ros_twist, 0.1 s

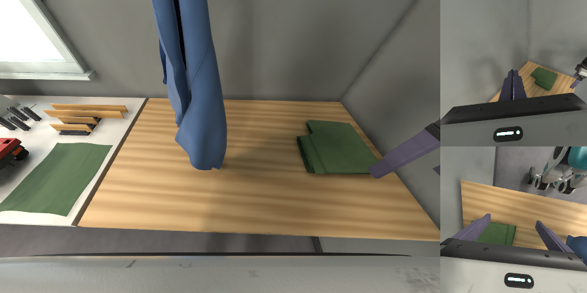R 288 -387 1063, 0 0 -100, 0 100 0, 128. L 511 69 1469, 58 -67 -47, -75 -66 0, 4. Base. Head 0 52. Camera 145 0 1326, 61 0 -79, 0 -100 0

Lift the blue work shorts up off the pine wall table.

right_twist: {linear: {x: 0.000, y: 0.000, z: 0.000}, angular: {x: 0.00, y: 0.00, z: 0.00}}
right_gripper: {position: 0.128}
left_twist: {linear: {x: -0.009, y: -0.006, z: 0.140}, angular: {x: -0.18, y: -0.19, z: -0.08}}
left_gripper: {position: 0.006}
cmd_vel: {linear: {x: 0.000, y: 0.000}, angular: {z: 0.00}}
head: {pan: 0.00, tilt: 0.00}
